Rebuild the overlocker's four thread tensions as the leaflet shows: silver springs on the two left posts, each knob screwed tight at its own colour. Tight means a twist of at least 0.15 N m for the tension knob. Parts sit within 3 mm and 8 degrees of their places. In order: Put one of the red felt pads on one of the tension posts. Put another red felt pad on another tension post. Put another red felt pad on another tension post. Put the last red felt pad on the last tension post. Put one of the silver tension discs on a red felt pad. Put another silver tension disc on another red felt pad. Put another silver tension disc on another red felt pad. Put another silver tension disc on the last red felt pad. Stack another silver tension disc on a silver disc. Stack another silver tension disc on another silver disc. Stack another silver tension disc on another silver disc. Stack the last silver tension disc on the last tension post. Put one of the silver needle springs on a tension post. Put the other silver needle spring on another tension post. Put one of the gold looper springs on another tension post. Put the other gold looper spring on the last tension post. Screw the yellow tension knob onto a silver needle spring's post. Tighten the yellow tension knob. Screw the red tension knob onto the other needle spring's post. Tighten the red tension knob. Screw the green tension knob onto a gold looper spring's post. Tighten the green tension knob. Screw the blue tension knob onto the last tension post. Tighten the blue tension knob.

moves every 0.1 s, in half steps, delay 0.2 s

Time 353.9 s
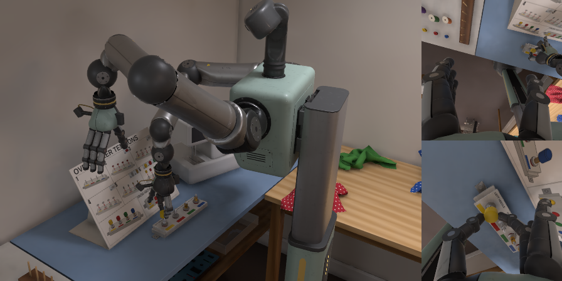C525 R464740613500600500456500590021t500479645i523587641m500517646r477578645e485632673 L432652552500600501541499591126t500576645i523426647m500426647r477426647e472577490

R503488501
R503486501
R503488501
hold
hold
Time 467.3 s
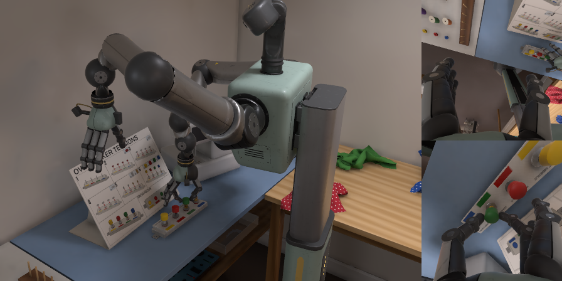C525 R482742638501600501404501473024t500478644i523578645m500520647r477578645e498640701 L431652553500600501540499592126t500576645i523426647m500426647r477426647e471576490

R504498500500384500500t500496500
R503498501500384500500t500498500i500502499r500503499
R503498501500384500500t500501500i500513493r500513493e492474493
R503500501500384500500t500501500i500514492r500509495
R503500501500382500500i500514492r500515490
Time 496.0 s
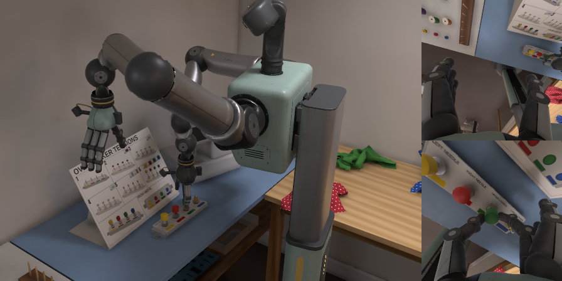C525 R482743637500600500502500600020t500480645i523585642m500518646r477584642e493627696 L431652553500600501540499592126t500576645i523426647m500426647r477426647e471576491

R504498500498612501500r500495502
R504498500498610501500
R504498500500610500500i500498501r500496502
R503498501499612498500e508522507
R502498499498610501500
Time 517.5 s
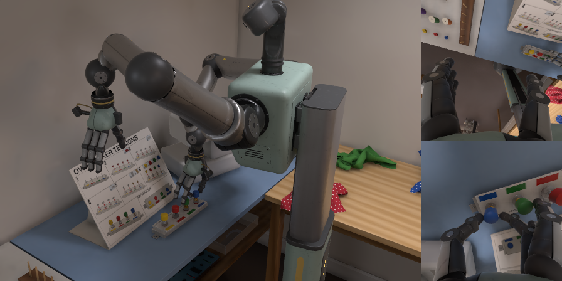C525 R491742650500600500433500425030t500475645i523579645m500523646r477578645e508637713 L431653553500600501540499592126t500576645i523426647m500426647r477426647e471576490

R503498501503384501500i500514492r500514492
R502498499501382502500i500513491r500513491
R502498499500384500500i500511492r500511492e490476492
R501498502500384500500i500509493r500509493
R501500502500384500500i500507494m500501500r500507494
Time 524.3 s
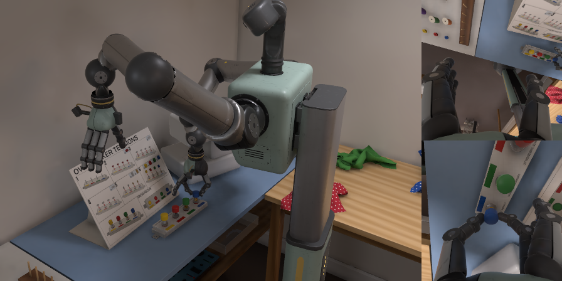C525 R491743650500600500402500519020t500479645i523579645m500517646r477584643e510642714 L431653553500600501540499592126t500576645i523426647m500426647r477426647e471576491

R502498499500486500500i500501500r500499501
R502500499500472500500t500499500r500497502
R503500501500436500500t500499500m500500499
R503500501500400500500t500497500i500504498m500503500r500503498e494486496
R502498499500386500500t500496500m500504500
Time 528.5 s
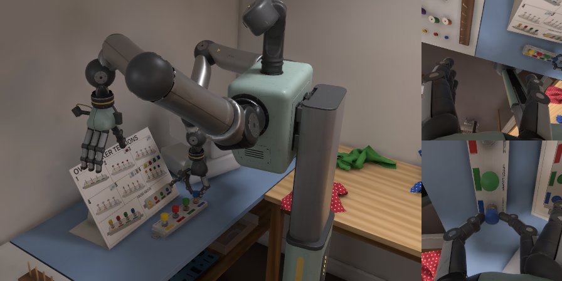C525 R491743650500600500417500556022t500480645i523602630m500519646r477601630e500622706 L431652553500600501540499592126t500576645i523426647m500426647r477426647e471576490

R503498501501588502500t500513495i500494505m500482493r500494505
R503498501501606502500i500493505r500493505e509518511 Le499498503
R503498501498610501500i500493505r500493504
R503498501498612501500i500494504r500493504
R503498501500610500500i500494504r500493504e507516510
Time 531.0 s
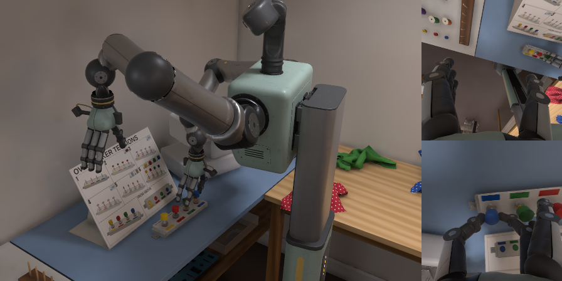C525 R491743650500600500432500426020t500480645i523585642m500518646r477579644e510643714 L431653553500600501540499592126t500576645i523426647m500426647r477426647e471576491

R502498499498612501500
R503498501498604501500
R503498501500566500500
hold
hold
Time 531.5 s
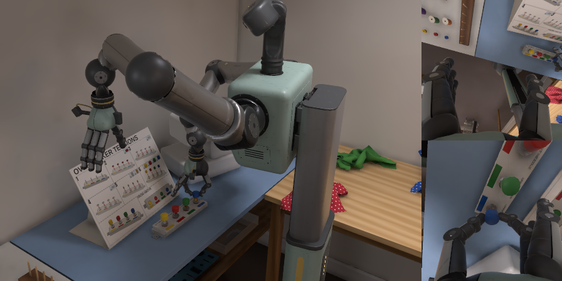C525 R491743650500600500402500518020t500480645i523585642m500518646r477579645e511644714 L431652553500600501540499592126t500576645i523426647m500426647r477426647e471576491

hold
R503498501500498500500t500510497m500487496r500499500
R503498501500494500500t500503499m500495499
R503498501500486500500t500499500m500501500r500501500e496488500
R503498501500472500500r500501500
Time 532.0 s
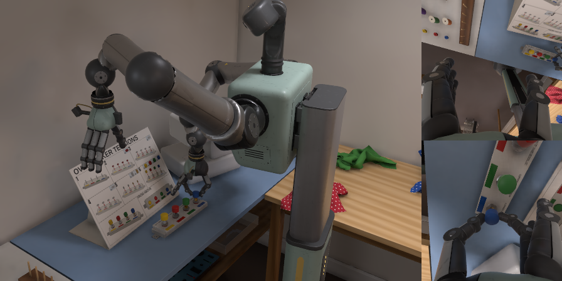C525 R491743650500600500402500518020t500480645i523585642m500518646r477578645e511645714 L431652553500600501540499592126t500576645i523426647m500426647r477426647e471576491

R502498499500436500500t500499500
R502500499500400500500t500499500m500500499
R503500501500388500500t500497500m500503500
R503498501500384500500t500497500e493480499
R503498501501382502500
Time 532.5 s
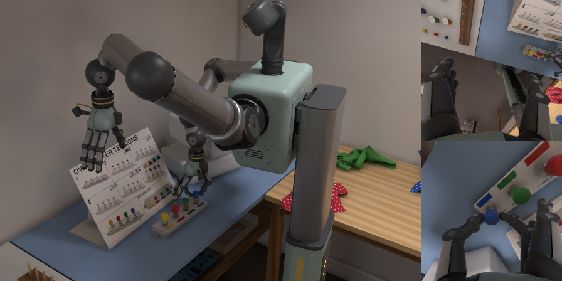C525 R491743650500600500408500461025t500478645i523585642m500521646r477579645e510642714 L431653553500600501540499592126t500576645i523426647m500426647r477426647e471576491

R503498501501382502500t500498500i500508495r500510494e491480495
R503500501500384500500i500510494r500514492
R501498502500384500500r500517489e490478493
R503498501500382500500i500505496r500514491
R503498501500384500500i500504497m500501501r500510493
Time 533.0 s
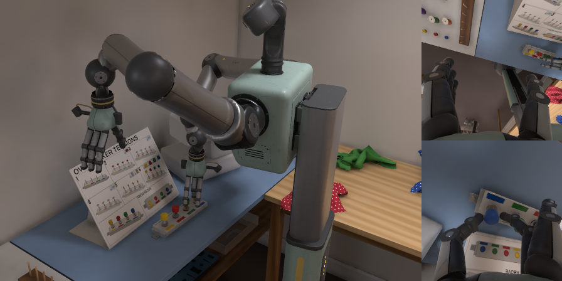C525 R491743650500600500493500400030t500475645i523592638m500523646r477589639e508637713 L431653553500600501540499592126t500576645i523426647m500426647r477426647e471576491

R503500501500382500500i500504497r500506495e488478488
R502500499501384502500i500510492m500501500
R500498500501384502500i500508493r500502498
R503498501500384500500i500504496r500503498e488478488 Le495498504
R503498501500384500500i500504497
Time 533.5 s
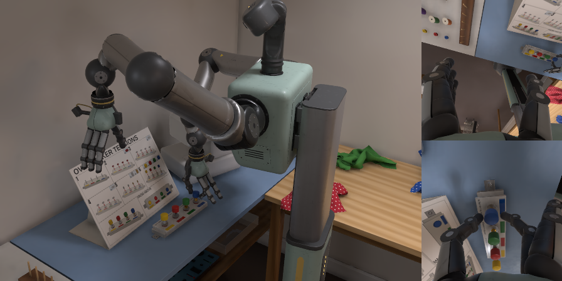C525 R491743650500600500587500450031t500475645i523598633m500524647r477599632e504631710 L431652553500600501540499592126t500576645i523426647m500426647r477426647e471576491

R503498501501386502500
R503500501501384502500e497498499
R503500501500384500500r500501499
R503498501500382500500e497494497
R503498501501384502500e502504504
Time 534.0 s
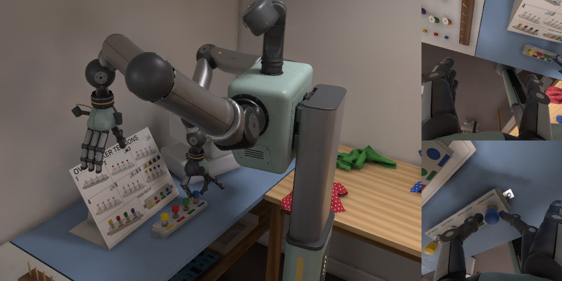C525 R491743650500600500584500555031t500475645i523601631m500524646r477602630e502627708 L431653553500600501540499592126t500576645i523426647m500426647r477426647e471576491

R503500501500384500500
R503500501502384499500e502506504 Le496500502
R502498499501384502500e504506505
R503498501500382500500
R503498501500384500500
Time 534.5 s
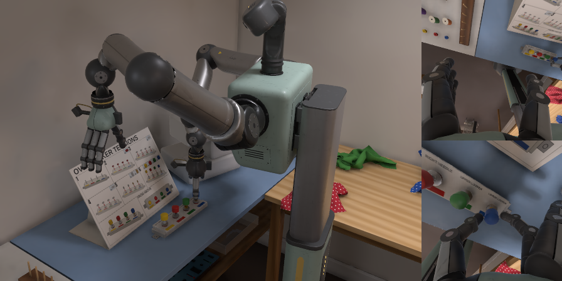C525 R491743650500600500477500597031t500475645i523601630m500524646r477603629e502627708 L431652553500600501540499592126t500576645i523426647m500426647r477426647e471576490

R503500501500392500500
R502498499500432500500
hold
hold
hold
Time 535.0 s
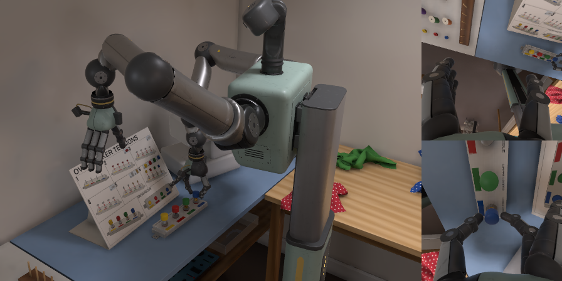C525 R491743650500600500417500556031t500475645i523601630m500524646r477603629e501624706 L431653553500600501540499592126t500576645i523426647m500426647r477426647e471576490

R503500501t500504500m500497500
Rt500505500m500496500
Rt500505500m500496500
Rt500505500m500496500
Rt500505500m500495500
Rt500503499i500501499m500496499
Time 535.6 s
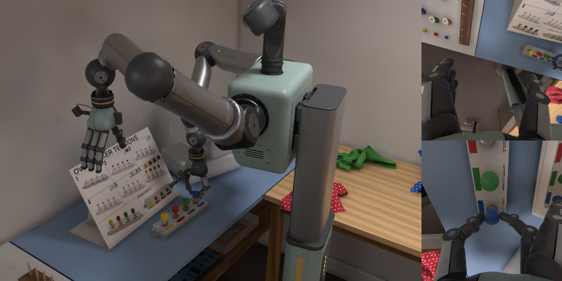C525 R491743650500600500418500557024t500479645i523601630m500521647r477603629e501624706 L431652553500600501540499592126t500576645i523426647m500426647r477426647e471576490

Rt500507497i500499501m500489496r500496503
Rt500511495i500496504m500482493r500494505
R503500501501524502500t500513495i500493506m500481492r500494505
R503498501500568500500t500513495i500492506r500494505
R503498501498600501500r500494505
R501498502498610501500i500494504r500493505
R501498502500610500500i500494504r500493504e506514508
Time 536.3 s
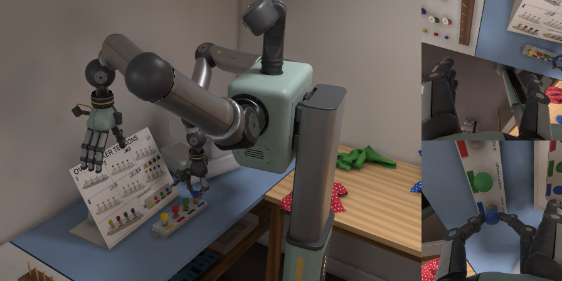C525 R491743650500600500433500575020t500481645i523595636m500519646r477596634e501626707 L431653553500600501540499592126t500576645i523426647m500426647r477426647e471576490

R501498502500610500500i500493504m500482493r500493504
R501498502500610500500r500493504
R501498502500610500500i500496502r500493504
R501498502500612500500i500496502r500493504
R501498502500610500500i500495502e507516506
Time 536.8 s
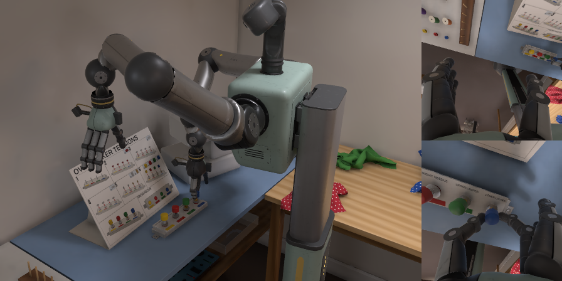C525 R491743650500600500541500591020t500481645i523585642m500518646r477585642e505633711 L431653553500600501540499592126t500576645i523426647m500426647r477426647e471576490

R501498502498610501500
R501498502498610501500i500496502r500498501
R503498503500612500500
R503498503500612500500e508516503
R503498503500610500500
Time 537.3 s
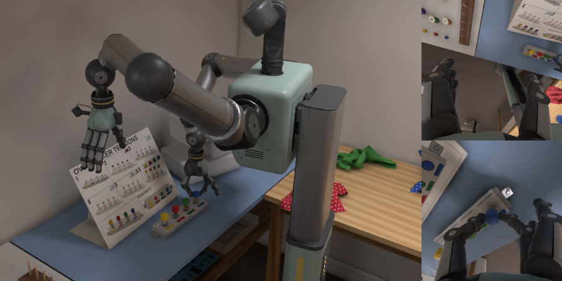C525 R491743650500600500598500521020t500481645i523579644m500518646r477579645e507637713 L431652553500600501540499592126t500576645i523426647m500426647r477426647e471576490

R503498503500610500500
R503498503500610500500e508514503
R503498503500610500500
R503498501500610500500e506510504
R503498501500612500500e496490500
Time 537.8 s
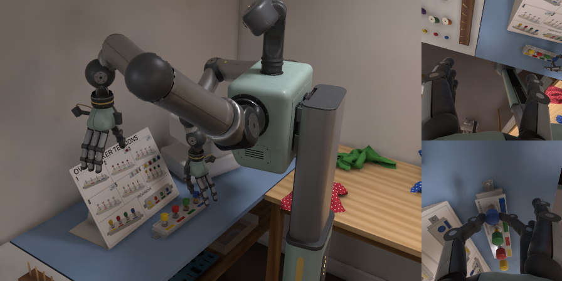C525 R491743650500600500566500425020t500481645i523578645m500519646r477579645e510642714 L431652553500600501540499592126t500576645i523426647m500426647r477426647e471576490

R503498501500610500500
R504498500500608500500e503506503
R504498500500610500500e501500502
R503498501500610500500e495490498
R503498501500612500500
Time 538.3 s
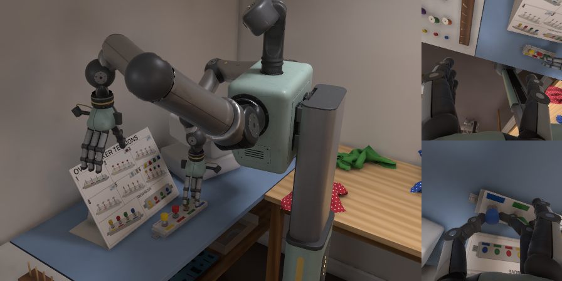C525 R491744650500600500459500409020t500481644i523578645m500519646r477581644e510642714 L431653553500600501540499592126t500576645i523426647m500426647r477426647e471576490

R503498501500612500500e506510504
R503498501500610500500
R503498501500610500500e504512500
R502498499500586500500
R503498501500542500500
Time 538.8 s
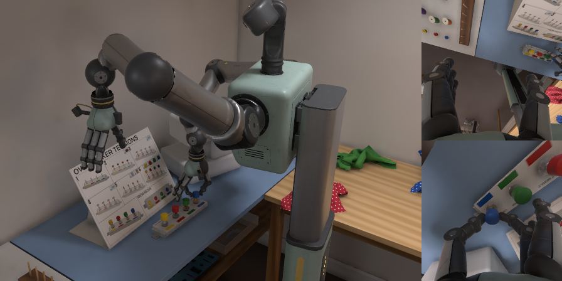C525 R491744650500600500402500480020t500481644i523579645m500519646r477579645e511644714 L431652553500600501540499592126t500576645i523426647m500426647r477426647e471576490

hold
hold
R503498501500498500500t500509497m500485495
R503498501500494500500t500503499m500495499
R501498502500486500500t500499500m500501500
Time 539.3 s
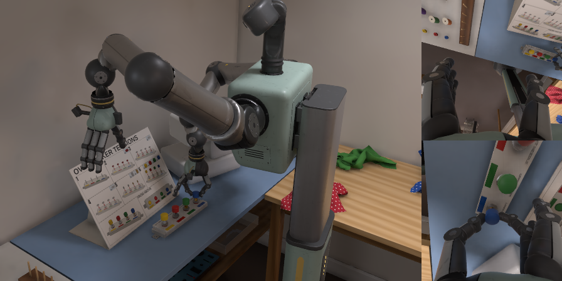C525 R491744650500600500402500519020t500481644i523578645m500519646r477579645e512645715 L431653553500600501540499592126t500576645i523426647m500426647r477426647e471576490

R503498501500470500500
R503500501500436500500m500501500
R501500502500402500500t500499500e493484499
R501498502501388502500t500497500m500502500
R502498499501384502500t500497500m500503500
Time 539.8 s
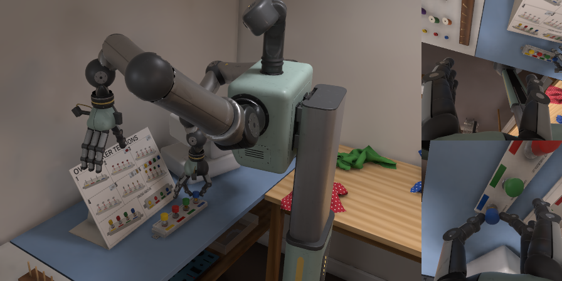C525 R491744650500600500400500491024t500479645i523578645m500521647r477579645e511645714 L431652553500600501540499592126t500576645i523426647m500426647r477426647e471576490

R503498501500382500500t500497499e491480495
R504500500500384500500t500499500m500501500
R503498501500384500500t500498500i500509495r500510495
R504498500502384499500i500514492r500513492e488480492
R503498501500382500500i500514492r500513492
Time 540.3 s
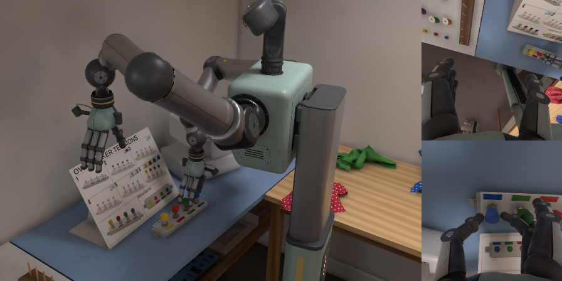C525 R491743650500600500462500408030t500476645i523579645m500524647r477579645e509639714 L431652553500600501540499592126t500576645i523426647m500426647r477426647e471576490

R502500499500382500500i500513491r500511493e487476491
R500500500501384502500i500510493r500510492
R502498499501382502500i500508494r500507494
R503498501500384500500i500505496
R503498501500384500500i500503498r500505495e490478487
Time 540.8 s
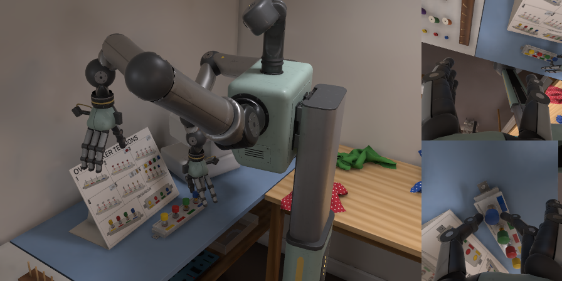C525 R491743650500600500574500432031t500475645i523598633m500524647r477597634e505633711 L431653553500600501540499592126t500576645i523426647m500426647r477426647e471576490

R503498501500384500500
R503498501501384502500r500506495
R503500501501384502500i500501499e485476487
R502498499500382500500r500503497e494492496
R502498499500384500500r500502498
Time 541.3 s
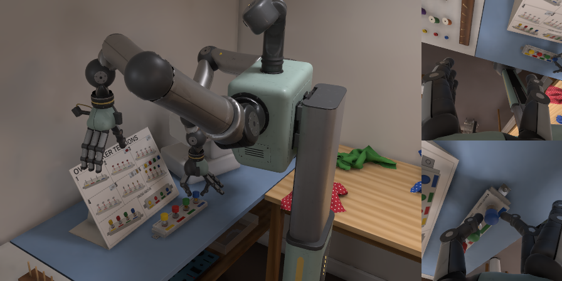C525 R491743650500600500597500524031t500475645i523602630m500524647r477598633e503628709 L431653553500600501540499592126t500576645i523426647m500426647r477426647e470576490

R503498503500386500500e497494499
R501498502501382502500e502504504
R503500501501382502500r500501499
R504500500500384500500e497498499
R503496501500384500500e503506503 Le495496504
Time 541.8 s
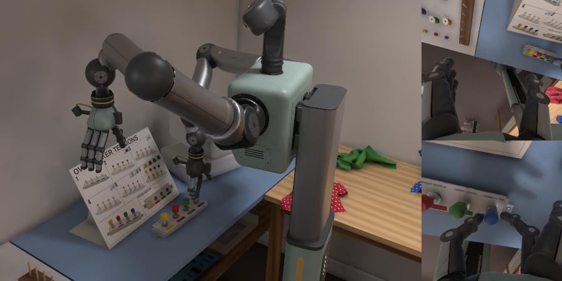C525 R491743650500600500521500598031t500475645i523602629m500524647r477602630e502627708 L431652553500600501540499592126t500576645i523426647m500426647r477426647e471576490

R503498501500384500500
R503500501501392502500
R501500502501434502500
R503498501500478500500
hold
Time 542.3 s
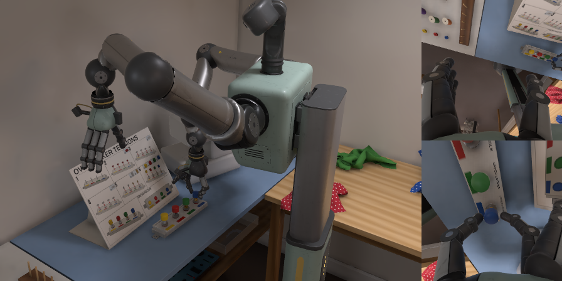C525 R491743650500600500420500560031t500475645i523602629m500524647r477602629e502625708 L431653553500600501540499592126t500576645i523426647m500426647r477426647e471576490

hold
Rt500501500m500498500
Rt500505500m500495500
Rm500495500
Rt500505500m500495500
Rt500499500m500495500
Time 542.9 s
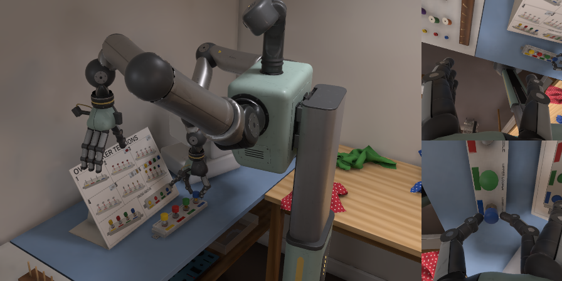C525 R491743650500600500418500557028t500476645i523602629m500522647r477602629e502625708 L431652553500600501540499592126t500576645i523426647m500426647r477426647e471576490

Rt500504499m500494498
Rt500513495i500496504m500481492r500495504
R502500499t500522491i500494505m500470485r500494505
R502500499500508500500t500523490i500494505m500468483r500494505
R502498499500546500500t500523490i500494505m500468483r500494505
R502498499500588500500i500494505m500468483r500494505
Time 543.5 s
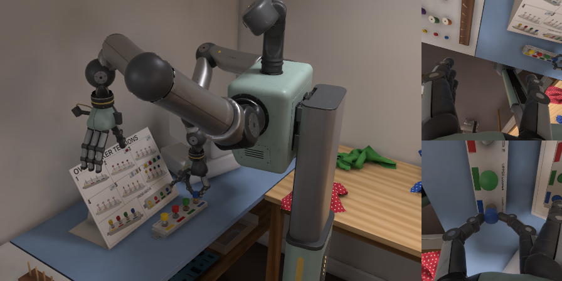C525 R491743650500600500418500557020t500480644i523598633m500517646r477598633e502625708 L431653553500600501540499592126t500576645i523426647m500426647r477426647e471576490

R502498499500608500500i500493505r500493505
R502498499498612501500r500493504
R502498499498610501500r500493504
R502498499500610500500i500496502r500493504e507518506
R502498499500610500500i500495503r500493504
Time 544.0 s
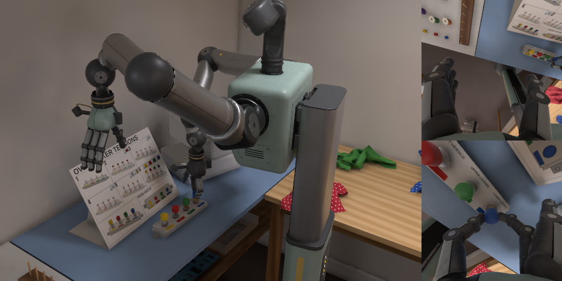C525 R491743650500600500479500598019t500480644i523590639m500517646r477590639e504630710 L431652553500600501540499592126t500576645i523426647m500426647r477426647e471576490

R502498499500612500500i500495503r500493504
R502498499498610501500i500495503e510516507
R502498499498612501500
R502498499500612500500
R500498500500610500500
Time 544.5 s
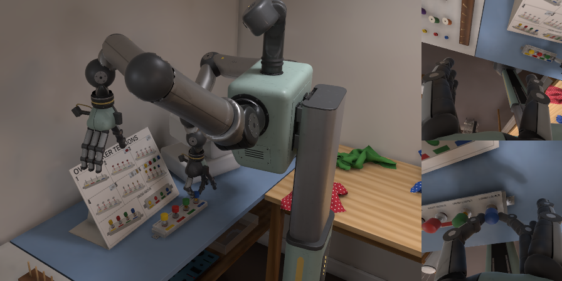C525 R491743650500600500574500567019t500480644i523584643m500517646r477580644e506636712 L431653553500600501540499592126t500576645i523426647m500426647r477426647e471577490

R500498500500610500500e507512506
R502498499498612501500
R500498500498610501500
R500498500500610500500
R502498499500610500500e504512500
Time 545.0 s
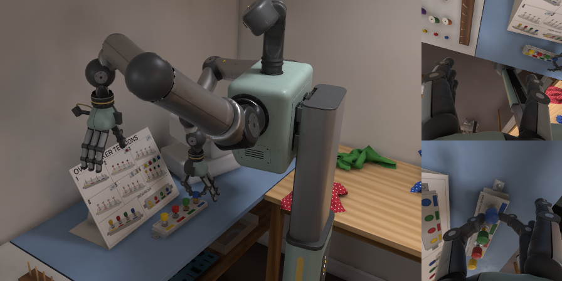C525 R491743650500600500591499458019t500480644i523582644m500517646r477579645e510642714 L431652553500600501540499592126t500576645i523426647m500426647r477426647e471576490

R503498501500608500500e495486498
R502498499500590500500
R502498499500570500500
R503498501500562500500
R503498501501562502500e503506503
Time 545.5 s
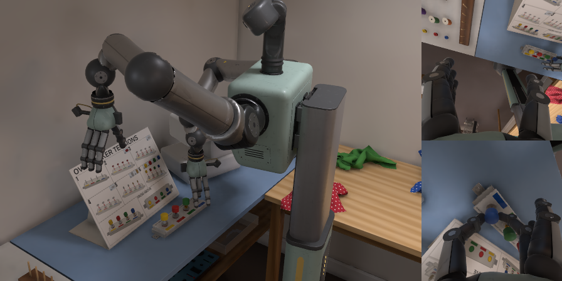C525 R491744650501600500526500403019t500480644i523582644m500517646r477579645e509642714 L431653553500600501540499592126t500576645i523426647m500426647r477426647e471576490

R503498501501562502500e501500502
R502498499500560500500e491486495
R503498501500560500500e492484497
R503498501500562500500
R503498501500562500500
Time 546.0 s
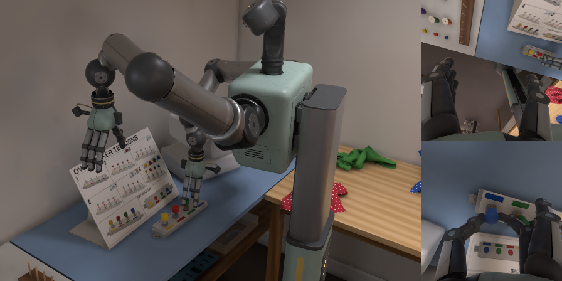C525 R491744650500600500468500405019t500480644i523582644m500517646r477580644e510642714 L431653553500600501540499592126t500576645i523426647m500426647r477426647e471576490

R503498501500562500500
R503498501500562500500
R503498501500558500500e500500500
R502498499500544500500
R502498499500530500500e492486497
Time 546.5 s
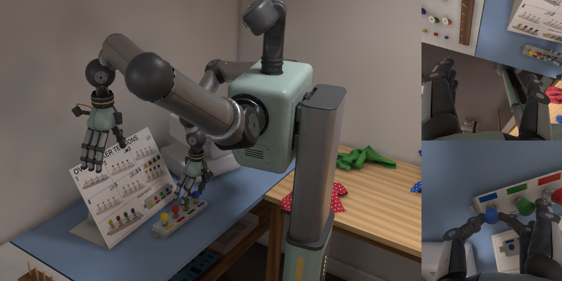C525 R491744650500600500422500438019t500481644i523582644m500517646r477579645e511644714 L431652553500600501540499592126t500576645i523426647m500426647r477426647e471576490

R503498501500492500500e500500500
hold
hold
hold
hold
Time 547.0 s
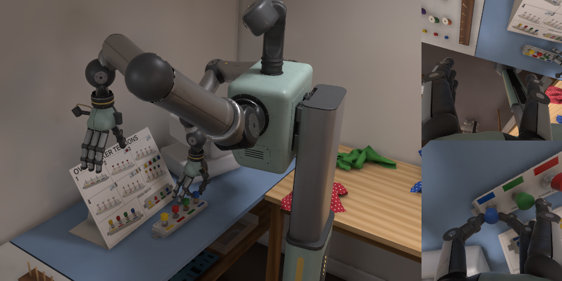C525 R491744650500600500414500449019t500481644i523582644m500517646r477579645e511643714 L431653553500600501540499592126t500576645i523426647m500426647r477426647e471577490

Rt500515495m500478491
Rt500503499m500494499
Rt500499500m500501500
hold
Rt500499499m500500499
Rt500499500m500500499
Rt500497500m500503500
Rt500492500i500508495m500508500r500510495
Rt500488500i500514491m500512500r500514492
Rt500487500i500515490m500513500r500512492
Rt500487500i500511492m500512500r500513490
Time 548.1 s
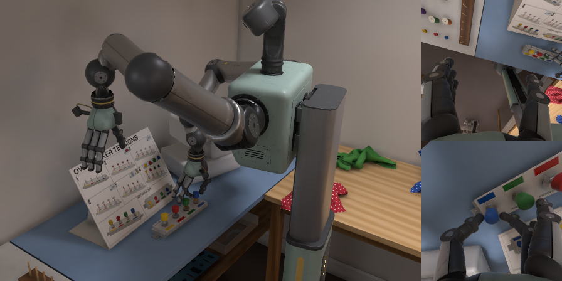C525 R491744650500600500414500450032t500474645i523585642m500524646r477585642e511643714 L431653553500600501540499592126t500576645i523426647m500426647r477426647e471576490

Rt500488500i500508493m500511500r500511491
Rt500490500m500510500
Ri500504496r500507494
Rr500504496
Rr500503497
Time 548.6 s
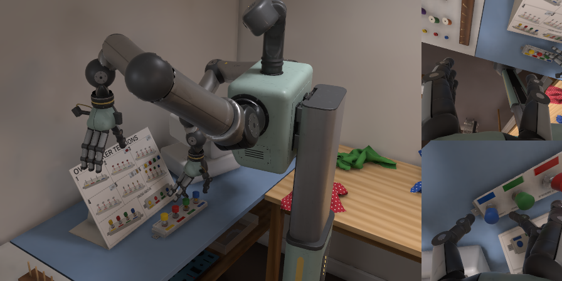C525 R491744650500600500414500450067t500457645i523601630m500542646r477600632e511643714 L431652553500600501540499592126t500576645i523426647m500426647r477426647e471576490

hold
R502498499
R502492499
R503476501e492472497
R503456501e488446499
R501428497e483412497
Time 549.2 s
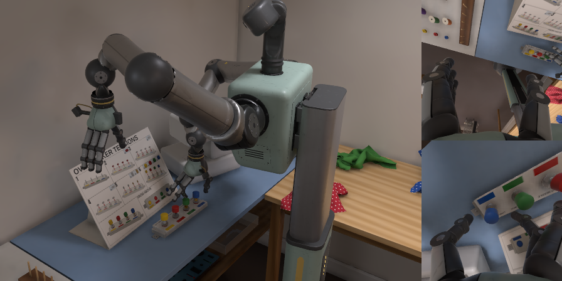C525 R491742650500600500414500450070t500456645i523602629m500543646r477603629e510641714 L431652553500600501540499592126t500576645i523426647m500426647r477426647e471576490

R496408491e482404490 Le498498505
R483404472e476414476
R474416457e467416460
R471436454e465434452
R473458460e472460458
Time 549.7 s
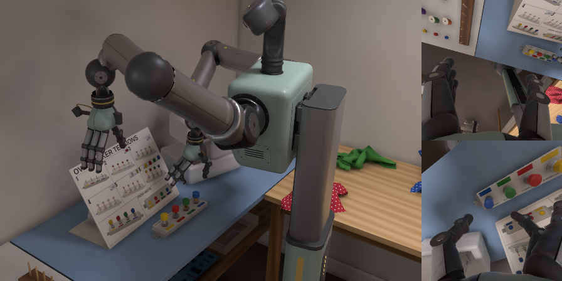C525 R489724648499600500414499450070t500455645i523602629m500543646r477603629e506622712 L431653553500600501540499592126t500576645i523426647m500426647r477426647e471576490

R481474471e482484475
R488482483e491494489
R499492494e497500497
Re499498498
hold
